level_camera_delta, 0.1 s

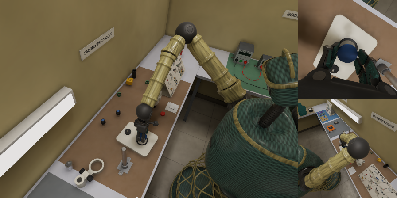R 27 941 589, 0 100 0, -26 0 -97, 55. Base. Camera 1020, 5 72 69, 100 -7 0

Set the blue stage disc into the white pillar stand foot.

R500512500500500500487 B500500500
